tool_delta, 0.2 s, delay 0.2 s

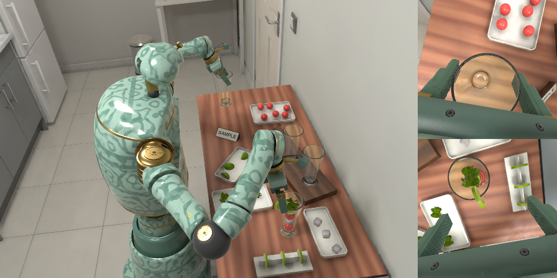R 147 844 743, 18 98 2, 9 1 -100, 110. L 18 892 1533, 50 87 5, 9 0 -100, 79. Base. Camera 1083, -5 64 77, 100 8 0

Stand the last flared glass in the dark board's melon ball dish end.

R500500500 L536569462506501490490 B500500500
